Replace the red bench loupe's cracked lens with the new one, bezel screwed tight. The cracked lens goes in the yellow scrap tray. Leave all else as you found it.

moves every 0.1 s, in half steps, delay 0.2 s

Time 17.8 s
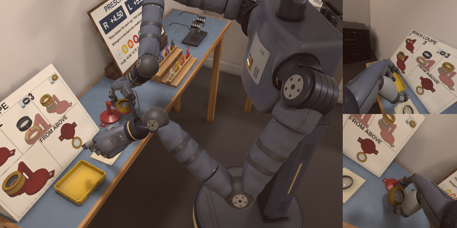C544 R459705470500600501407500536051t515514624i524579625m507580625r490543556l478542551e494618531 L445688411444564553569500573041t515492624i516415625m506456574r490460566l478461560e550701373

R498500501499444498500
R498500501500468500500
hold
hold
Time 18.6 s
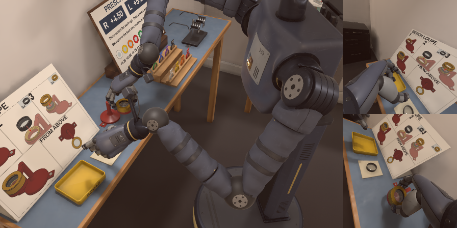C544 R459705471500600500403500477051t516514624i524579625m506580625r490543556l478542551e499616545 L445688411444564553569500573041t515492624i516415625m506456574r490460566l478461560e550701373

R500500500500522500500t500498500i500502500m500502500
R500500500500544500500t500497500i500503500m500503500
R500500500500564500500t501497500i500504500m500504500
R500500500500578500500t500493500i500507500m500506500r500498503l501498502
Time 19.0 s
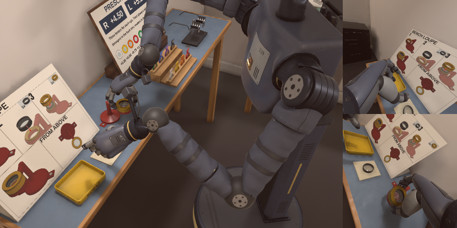C544 R459705471500600500400500491056t515511624i524582625m506582625r490543556l478542551e498616543 L445688411444564553569500573041t515492624i516415625m506456574r490460566l478461560e550701373

R500500500500588500500t500495500i500504500m500503500r500497504l500499503
R501500497500590500500t499497500r500499505l501498506
R501500497502590499500r500499503l500499503
R500500500502590499500t500501500r500500502
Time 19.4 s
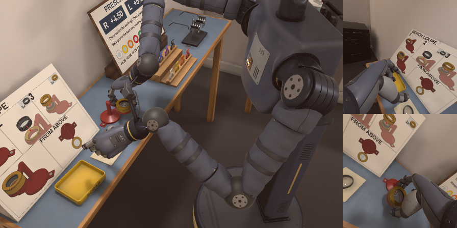C544 R459705471500600499413500550067t516505624i524588625m506587625r490541559l478541553e494620532 L445688411444564553568500573041t515492624i516415625m506456574r490460566l478461560e550701373

R500500500500590500500t500501500r500500502l500500502
R502500499500590500500r500500502
R500500500502590499500r500500502
R500500500502590499500r500500502l500500502
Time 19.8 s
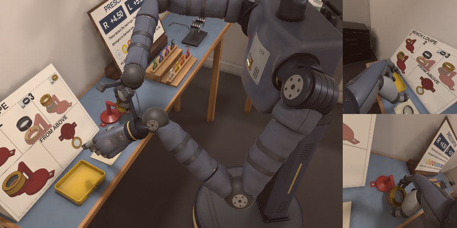C544 R459705471500600499466501594067t515506624i524587625m506587625r490541562l478540557e491626518 L445688411444564553568500573041t515492624i516415625m506456574r490460566l478461560e550701373

R500500500500590500500r500500502e498510463
R500500500500588500500r500500502
R500498500500588500500l501499501
R501502502500588500500
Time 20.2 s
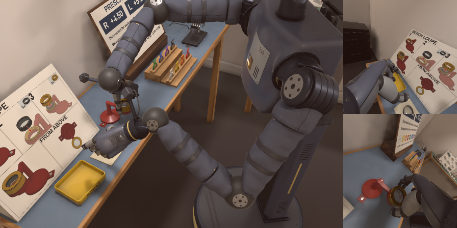C544 R459705470500600500542500591067t515506624i524587625m506587625r490540565l478540559e490632508 L445688411444564553569500573041t515492624i516415625m506456574r490460566l478461560e551701373

R498500501500588500500
R498500501500590500500
R501500502500590500500
R501500502500590500500e500506545
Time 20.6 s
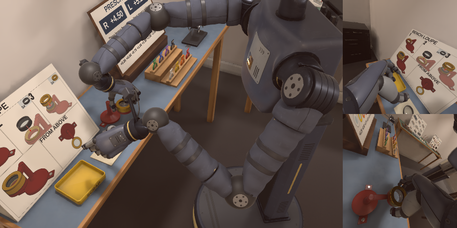C544 R459705470500600500586500551067t515506624i524587625m506587625r490540566l479539560e490637508 L445688411444564553569500573041t515492624i516415625m506456574r490460566l478461560e551701373

R499500503501590502500
R498500501499588503500
R500498500498588501500
R501498502498590501500
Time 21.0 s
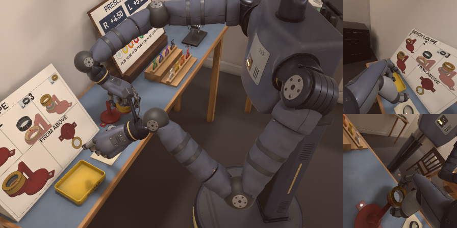C544 R459705470500600501599500484067t515506624i524587625m506587625r490540566l479539560e491639517 L445688411444564553569500573041t515492624i516415625m506456574r490460566l478461560e550702373

R501500502498590501500
R503500501498590501500
R503500501498590501500
R501500502498590501500
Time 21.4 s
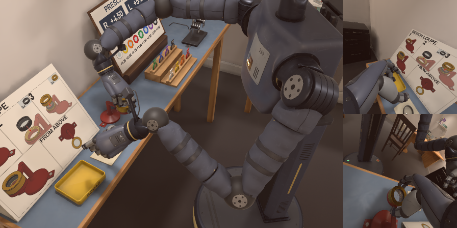C544 R459705471500600501566501425067t515506624i524587625m506587625r490540566l479539560e494639535 L445688411444564553569500573041t515492624i516415625m506456574r490460566l478461560e550701373

R502500499498586501500
R502498499499574503500
R502500499499556503500e516464528
R502500499498530501500
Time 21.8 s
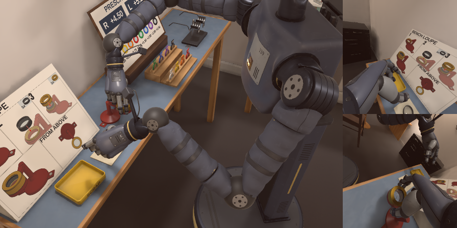C544 R459705471501600500505500400067t515506624i524587625m506587625r490540566l479539560e501636552 L445688411444564553569500573041t515492624i516415625m506456574r490460566l478461560e550701373

R502500499500510500500
hold
hold
Rt500505500i500495500m501496500
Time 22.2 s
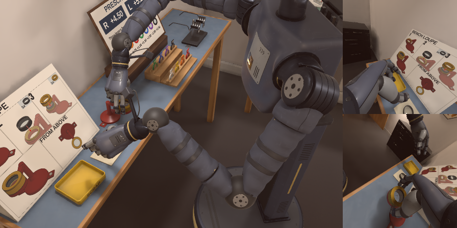C544 R459705471500600500484500401067t515506624i524587625m506587625r490540566l479539560e503631555 L445688411444564553569500573041t515492624i516415625m506456574r490460566l478461560e551701373

R503500501500498500500t500512500i500488500m501488500
R503500501499494498500t500506500i499496500m500497500l500500499
R500500500499490498500t500502500i500498500m500498500l500501500
R500500500500476500500t500506500i499497500m500497499l500500499
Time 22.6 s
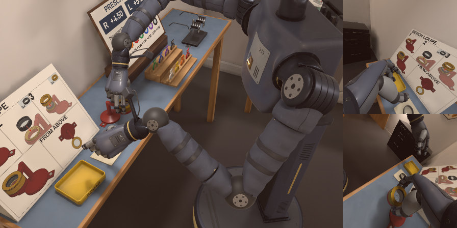C544 R459705471500600500486500401054t515512624i524581625m507581625r490540566l479539560e503631555 L445688411444564553569500573041t515492624i516415625m506456574r490460566l478461560e551701373

R500500500500458500500t500515498i499491499m500491498r500500497l500501498
R500500500500434500500t500524496i499487498m500488497l501500497
R500500500500416500500i499488499r500500497
R500500500500408500500t501523496i499487499m500487498r500500497l501501498
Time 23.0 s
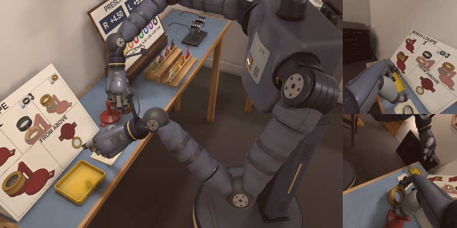C544 R459705471500600500511500401053t516513624i523581625m506581625r490540564l478539558e502635553 L445688411444564553569500573041t515492624i516415625m506456574r490460566l478461560e551701373

R499500498500406500500l501500498
R499500498500406500500r500500497l500500498
R500500500500406500500r500500497l500500498
R500500500501406502500
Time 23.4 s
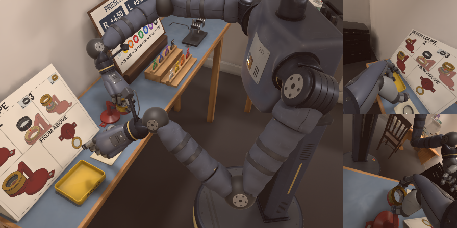C544 R459705471500600499578499438052t516513624i524580625m506580625r490540561l479540555e494640533 L445688411444564553568500573041t515492624i516415625m506456574r490460566l478461560e551701373

R500500500501406502500t500524496r500501497l500501498
R502500499503406501500
R502500499503406501500
R500500500501406502500m500489497r500501499l500501498
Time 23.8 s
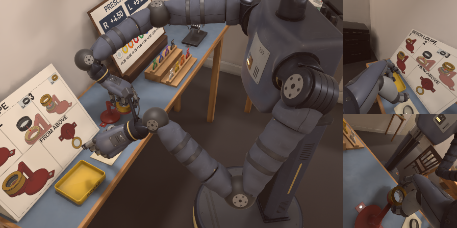C544 R459705471501600499600499495052t516513624i524579625m506579625r490541558l479540553e491640519 L445688411444564553568500573041t515492624i516415625m506456574r490460566l478461560e551701373

R500500500501406502500
R502500499502406503500
R502500499501406502500r499501499e498468494
R500498500501404502500 Le497502499
